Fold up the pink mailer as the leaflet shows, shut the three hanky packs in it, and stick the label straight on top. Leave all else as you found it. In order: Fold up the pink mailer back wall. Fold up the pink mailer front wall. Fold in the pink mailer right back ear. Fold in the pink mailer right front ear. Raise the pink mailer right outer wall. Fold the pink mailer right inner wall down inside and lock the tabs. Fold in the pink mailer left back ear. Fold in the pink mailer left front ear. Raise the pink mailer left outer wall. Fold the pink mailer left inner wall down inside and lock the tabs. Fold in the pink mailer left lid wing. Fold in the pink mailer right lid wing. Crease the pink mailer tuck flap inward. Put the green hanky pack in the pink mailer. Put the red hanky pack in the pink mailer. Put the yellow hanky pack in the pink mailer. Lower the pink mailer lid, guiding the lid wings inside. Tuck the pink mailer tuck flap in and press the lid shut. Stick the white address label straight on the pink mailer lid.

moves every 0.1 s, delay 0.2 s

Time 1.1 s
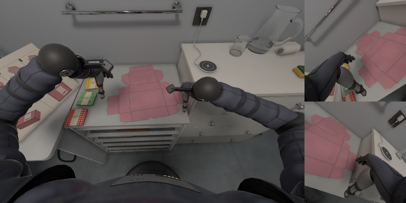C555 R537608329500600500507500600096t515488623i521606624m504606625r487607622l472604602e611581281 L450586332500600500493500400096t515512623i521394624m504394625r488393622l472396602e380575284

hold
B497500500
B488500499
B476500498
B465500497
B456500497
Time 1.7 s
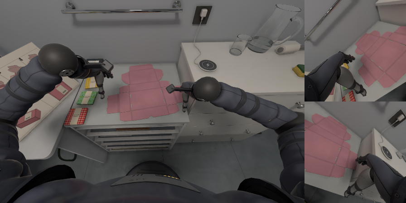C555 R537609328500600500507500600096t515488623i521606624m504606625r487607622l472604602e611580280 L450587332500600499493499400096t515512623i521394624m504394625r488393622l472396602e380575283

B448500496
B441500496
B437500495
B435500495
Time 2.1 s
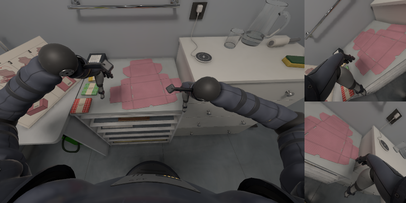C555 R537609329500600500507500600096t515488623i521606624m504606625r487607622l472604602e611581281 L450586332500600500493500400096t515512623i521394624m504394625r488393622l472396602e380575283

B436500495
B439500496
B444500496
B451500496
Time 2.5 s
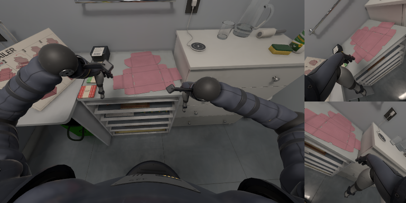C555 R537608329500600500507500600096t515488623i521606624m504606625r487607622l472604602e611581282 L450586332500600500493500400096t515512623i521394624m504394625r488393622l472396602e380575284

B460500496
B470500497
B481500499
hold
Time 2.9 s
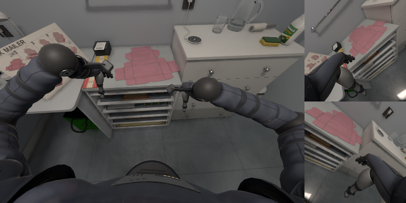C555 R537608329500600501507499600096t515488623i521606624m504606625r487607622l472604602e611581282 L450586332500600500493500400096t515512623i521394624m504394625r488393622l472396602e380575285

B500500505
B503500513
B505500523
B507500532
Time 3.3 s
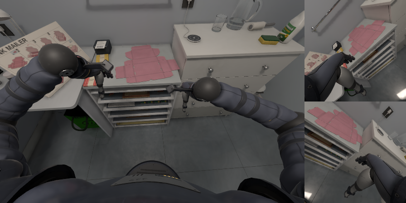C555 R537609329500600500507500600096t515488623i521606624m504606625r487607622l472604602e611581281 L450586332500600500493500400096t515512623i521394624m504394625r488393622l472396602e380575284

L498500499 B508501541
R499500501 B510501548
B512501554
R499500500 B513501559
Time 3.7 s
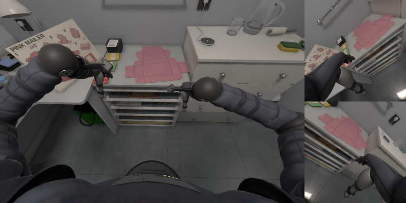C555 R537608329500600500507500600096t515488623i521606624m504606625r487607622l472604602e611581282 L450586332500600500493500400096t515512623i521394624m504394625r488393622l472396602e380575284

R499500500 B514501565
B515501570
B516501575
L499500500 B517502578
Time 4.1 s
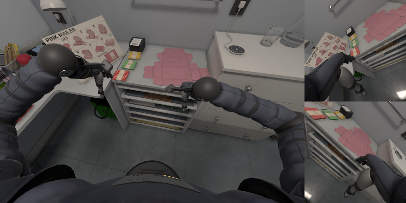C555 R537608329500600500507500600096t515488623i521606624m504606625r487607622l472604602e611581282 L450586332500600500493500400096t515512623i521394624m504394625r488393622l472396602e380575284

B517502580
R499500500 B517502580
B518502579
B518502579
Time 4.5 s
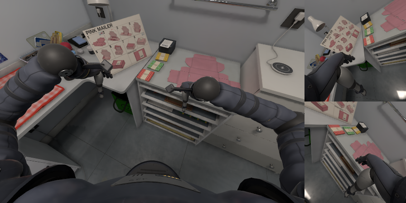C555 R537608329500600500507500600096t515488623i521606624m504606625r487607622l472604602e611581282 L449586332500600500493500400096t515512623i521394624m504394625r488393622l472396602e380575283

B517502577
B516502574
B515502570
B514501565
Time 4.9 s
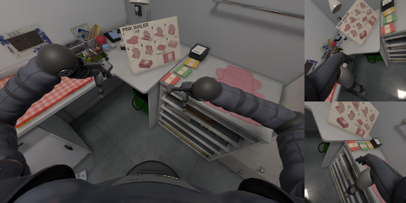C555 R536608329500600500507500600096t515488623i521606624m504606625r487607622l472604602e610581282 L449586332500600500493500400096t515512623i521394624m504394625r488393622l472396602e380575283

B513501560
B511501554
B510501548
R501499499 B508501540
